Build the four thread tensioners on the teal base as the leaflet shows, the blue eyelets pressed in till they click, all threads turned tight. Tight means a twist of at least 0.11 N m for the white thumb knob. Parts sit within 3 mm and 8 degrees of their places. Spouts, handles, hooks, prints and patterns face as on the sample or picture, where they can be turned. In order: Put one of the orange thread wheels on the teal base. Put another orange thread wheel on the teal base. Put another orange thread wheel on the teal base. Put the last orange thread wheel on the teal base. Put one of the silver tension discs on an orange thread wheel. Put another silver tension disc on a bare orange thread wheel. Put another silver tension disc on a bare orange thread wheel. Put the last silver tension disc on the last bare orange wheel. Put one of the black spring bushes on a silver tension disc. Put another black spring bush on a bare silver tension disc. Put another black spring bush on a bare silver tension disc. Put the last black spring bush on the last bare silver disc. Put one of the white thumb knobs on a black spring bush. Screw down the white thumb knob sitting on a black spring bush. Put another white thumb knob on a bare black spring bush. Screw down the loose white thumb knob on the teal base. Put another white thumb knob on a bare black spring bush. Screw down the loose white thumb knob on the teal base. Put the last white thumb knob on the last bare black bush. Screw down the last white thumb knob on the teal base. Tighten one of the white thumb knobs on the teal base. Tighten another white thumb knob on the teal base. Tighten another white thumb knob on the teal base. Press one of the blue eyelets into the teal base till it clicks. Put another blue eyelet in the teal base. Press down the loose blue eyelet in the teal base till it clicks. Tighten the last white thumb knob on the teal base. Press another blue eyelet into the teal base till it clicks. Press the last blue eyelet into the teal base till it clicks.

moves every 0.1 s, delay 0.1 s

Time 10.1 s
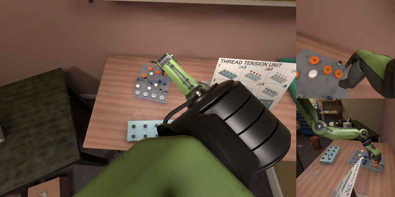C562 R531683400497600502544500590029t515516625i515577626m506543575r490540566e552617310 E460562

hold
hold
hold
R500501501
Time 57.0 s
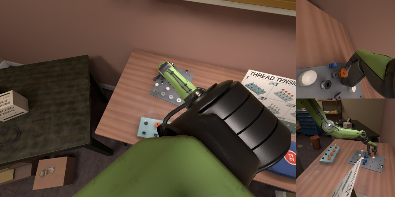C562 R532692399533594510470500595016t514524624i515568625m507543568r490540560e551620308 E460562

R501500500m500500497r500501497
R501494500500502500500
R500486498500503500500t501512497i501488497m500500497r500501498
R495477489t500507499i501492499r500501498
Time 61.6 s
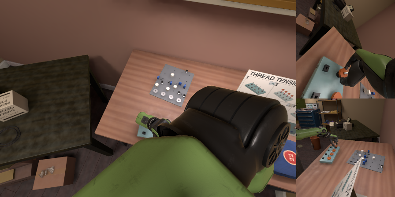C562 R499684310515594530411500545017t514524625i516568625m507544565r490542558e561622233 E460562

R500506500
hold
hold
Rt501505499i500494499
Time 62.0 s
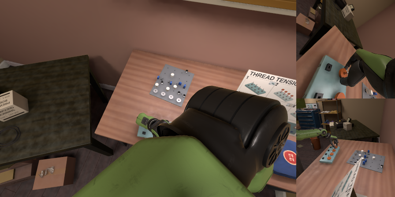C562 R499686310515594530411500545017t514524624i516568625m507544565r490542558e561622234 E460562

Rt500502500i500498500
Rt500499500i500501500
Rt500498500i500502500
Rt500497500i500503500
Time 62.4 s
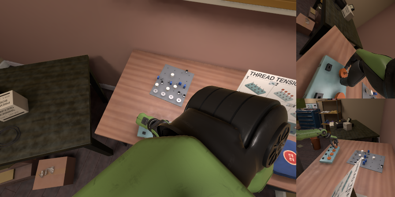C562 R499686310515594530411500545020t514523625i515570626m507544565r490542558e561622233 E460562

Rt500496500i500504500
Rt500494500i500506500m500499504r500499504
Rt501495500m500500506r500499505
Rt501497500m500500506r500498506
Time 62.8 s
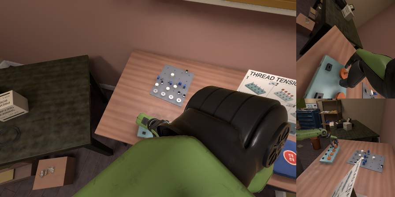C562 R499686310515594530411500545028t514517625i515576626m507544568r490541561e561622233 E460562

Rm499500506r500499504
Rm499499505r500499503
Rm499500505
R500500500m500501505r500500501
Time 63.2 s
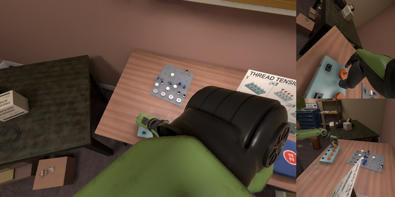C562 R499685310515594531411500545029t515516625i515577626m506543572r490540565e561622234 E460562

R500488500m500501505
R500476500
R500472500m501500500
R500476500m500500498
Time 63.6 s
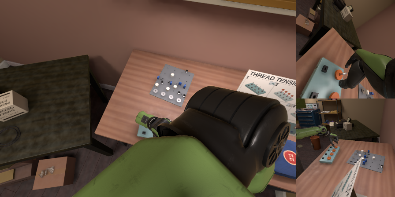C562 R499677309515594530411500545029t515516625i515577626m506544576r490540566e562622232 E460562

R500485500m500500498
hold
hold
hold
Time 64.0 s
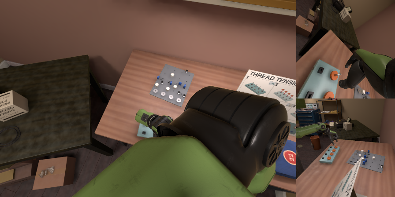C562 R499674309515594530411500545029t515516625i515577626m506544574r490540566e563621232 E460562

Ri500502500
Rt500494501i499509501
Rt500484501i499518501
Rt500476499i500523498
Rt501479498i501518497
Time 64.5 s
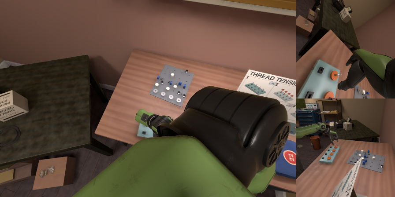C562 R499674309515594530411500545054t515500626i514596626m506544574r490540566e563621233 E460562

hold
hold
hold
hold
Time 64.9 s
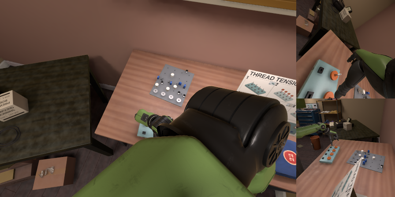C562 R499674310515594530411500545071t515489623i515606624m506544574r490540566e563621233 E460562

R503501505499502500500t500512501i500492502
R506503511498504501500t500516500i500489502
R511505519497509502500t500514498i500488501
R516506526496513503500t500510492i500489494
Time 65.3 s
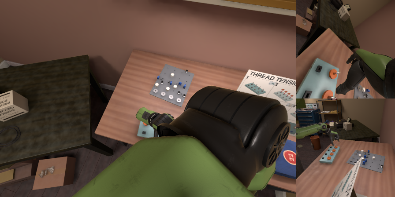C562 R501675314516595527414500552050t516503623i515594626m506544574r490540566e567622239 E460562

R518506530495515503500t500512485i500490490
R518506529495516503500t500510486i501488483
R517505528496516504500t501510490i501489487
R517505527497516504500t500505496i500493495
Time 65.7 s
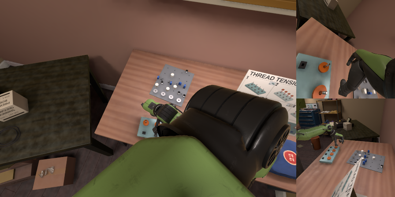C562 R508677324516597517427500568031t516516609i516579612m506544574r490540566e573622251 E460562

R516505526497516504500t500506498i499501503m500500499r500500499
R515505526497516504500t500501499i500498499m500500499r500500501
R515505525497517504500t500501500i501496497r500500499
R515504524497517504500t500502500i501493496m500500497r500500497
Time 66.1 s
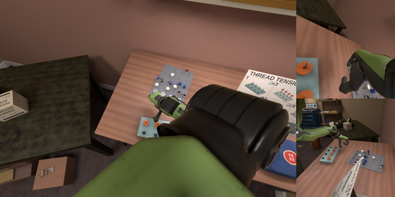C562 R516680336513599508448500586023t516521606i516574608m506544574r490540566e579619265 E460562

R514504523498516504500t500499500i500500499m500500501r500500501
R513504523499516504500r500500502
R514504523499516504500m500500502r500500502
R514504522499516503500
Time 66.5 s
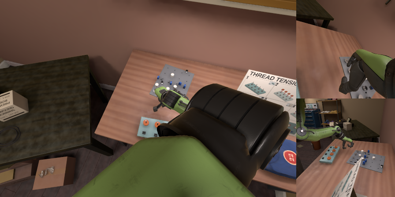C562 R521682344508600503468500595023t516520606i517573607m506544574r490540566e580618271 E460562

R513504522499516504500
R513504521499516504500
R512504519500514504500
R510505516500511503500
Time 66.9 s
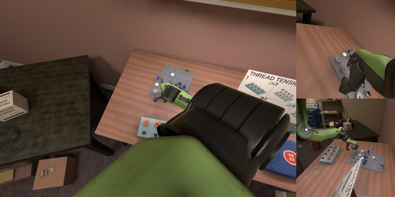C562 R527685354502600500494500600024t516520606i516574607m506544574r490540566e580617279 E460562

R507507511500507502500
R504507507
R502504503500501500500
hold
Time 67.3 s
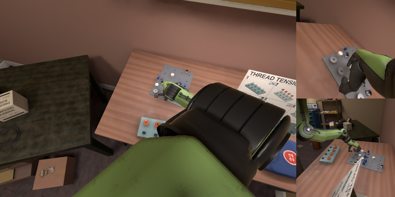C562 R529687357500600500501500600024t516520606i516574607m506544574r490540566e578618280 E460562

R500500500
hold
R499501501
R498505506
R496509510
R496511507500499500500
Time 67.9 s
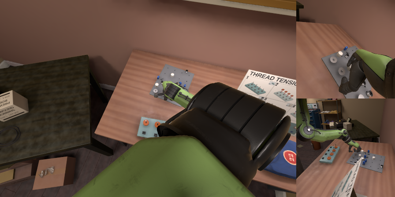C562 R528689359500600500501500600024t516520606i516574607m506544574r490540566e575620281 E460562

R498511503500498500500
R501510500500497500500
R501508500
R500505500500499500500
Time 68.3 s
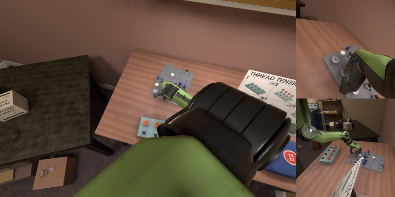C562 R528694360500600500498500600024t516520606i516574607m506544574r490540566e573621281 E460562

R499503500500499500500
hold
R500500500
hold
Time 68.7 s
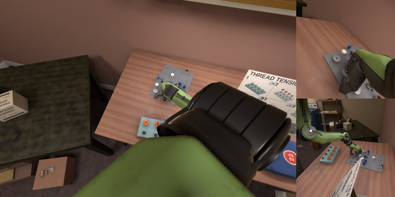C562 R528695360500600500497500600024t516520606i516574607m506544574r490540566e573621281 E460562

hold
Rt501504500i501496500
hold
Ri500496500
Rt500503500i500496501
Ri500496501
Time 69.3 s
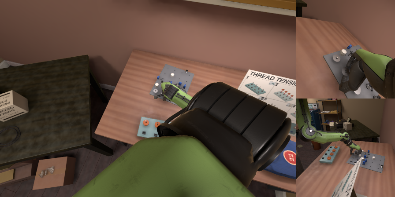C562 R528695360500600500497500600018t517524606i517569607m506544574r490540566e573621281 E460562

Rt500502500i500495500
Rt501503500i501495500
Rt500502500i500497500
Rt500501499i501498499m500500499r500500499
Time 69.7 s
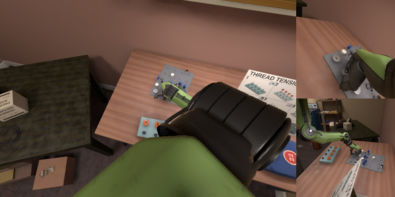C562 R528695360500600500497500600013t517526607i517565608m506543574r490540566e573621281 E460562

Rt500502499i501497498m500500497r500500497
hold
Rt500504499i500495498m500500497r500500497
Rm500500497r500500497
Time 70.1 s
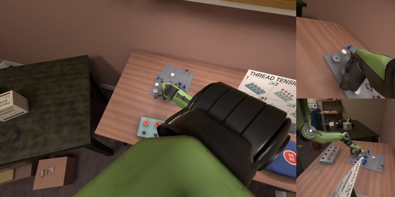C562 R528695360500600500497500600012t517527606i518565608m506544571r490540563e573621281 E460562

Rt500503499m500500497r500500497
Rm500500497r500500497
hold
Rm500500497r500501498
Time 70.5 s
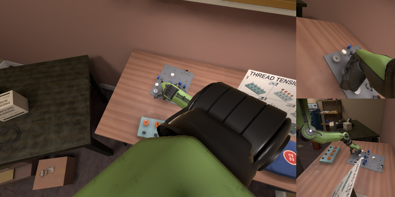C562 R528695360500600500497500600012t517527606i517565608m506544567r490540559e573621281 E460562

hold
R500498501500501500500
R500491501500502500500i501495499m500501499r500501499
R497481495
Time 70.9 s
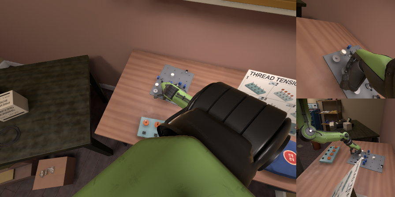C562 R528693360500600500498500600012t517527607i517565608m506544565r490541558e573621281 E460562

R492472485500500500500
R487472475500495500500
R481481466500488500500
R478489461500483500500
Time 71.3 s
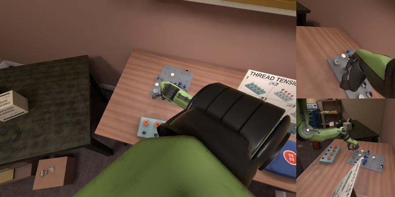C562 R522682351500600500490500600012t517528607i518565608m506545565r490542558e579618277 E460562

R476491458500482500500
R475491456500483500500
R475491455500483500500
R475491454500484500500
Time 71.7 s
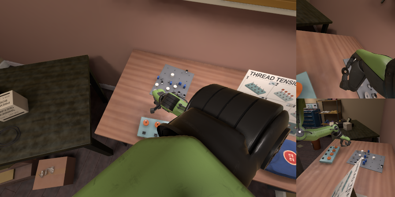C562 R512678333500600500464500593012t517528607i518565608m506545565r490542557e578620263 E460562

R475491454500485500500
R476492458500487500500
R479495464500489500500
R485499472500492500500
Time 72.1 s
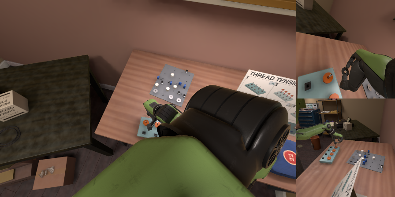C562 R503675317500600501448500585012t517528607i518565608m506545565r490542557e573622250 E460562

R490503482500495500500
R495505491
hold
R499501499499500500500
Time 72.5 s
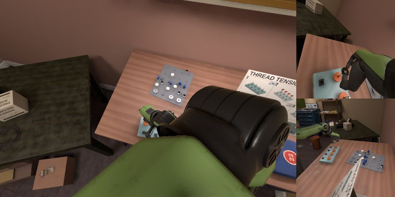C562 R500676311500600501442500582012t517528607i518565609m506545565r490542557e567622241 E460562

hold
R499500499
R499502500
R500506501
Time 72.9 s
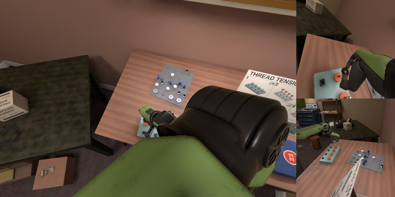C562 R500676310500600500442500582012t517528607i518565609m506545565r490542557e567622240 E460562

R500508501
R500507501
R500506500
R500505500
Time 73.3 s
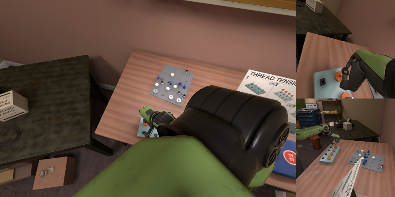C562 R499679311500600500442500582012t517528607i518565609m506545565r490542557e566623240 E460562

R500504500
R500503500
R500502500
R500502500
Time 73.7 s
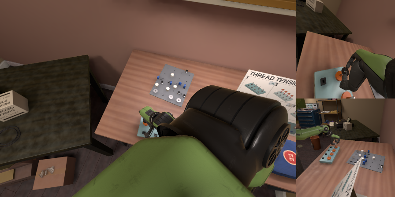C562 R499680311500600500442500582012t517528606i518565608m506545565r490542557e566623240 E460562

R500502500
hold
R500502500500500500500
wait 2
R500508500
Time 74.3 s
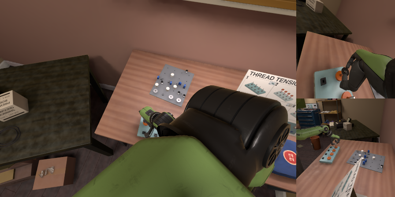C562 R499680311500600500442500582012t517528606i518565608m506545565r490542557e566623240 E460562

R500515500
R499516501
R500513500
R500509500
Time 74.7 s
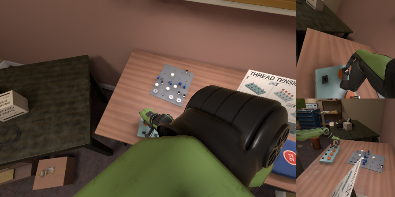C562 R500686311500600500442500581012t517528607i518565609m506545565r490542557e565623240 E460562

R500506500
hold
hold
Rt500502499i501496498
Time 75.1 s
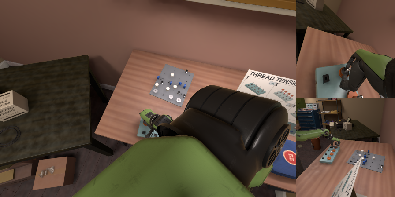C562 R500688311500600500442500581012t517528607i518565608m506545565r490542557e564624240 E460562

Rt500501500i500499500
Rt500499500i500501500
Rt500497500i500502500
Rt500496500i500504500
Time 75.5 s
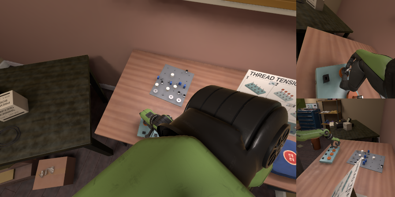C562 R500688311500600500442500581014t517526607i518566608m506545565r490542557e564624240 E460562

Rt499495500i499505500
Rt499495500i499507500m500499504r500499504
Rm500500506r500499505
Rm500500506r500499506
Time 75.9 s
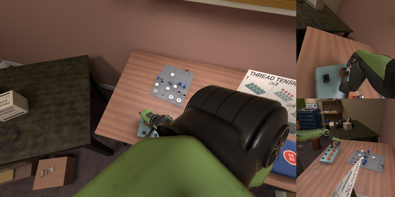C562 R500688311500600500442500581023t516520607i517573608m506544568r490541561e564624240 E460562

Rm500500505r500499505
Ri500500499m500499504
hold
R499499500m500500501
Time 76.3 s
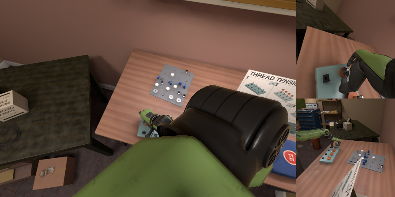C562 R500688311500600500442500581024t516520607i517574608m506543573r490540566e564624240 E460562

R499494500
R500487501
R503478509501502500500
R506474518501504499500
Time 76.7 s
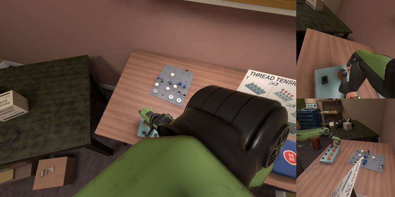C562 R500683313500600500443500582024t516520607i517574607m506544574r490540566e566623242 E460562

R510485531501506498500
R513499542501508498500
R514506546501510498500
R514506547501510497500
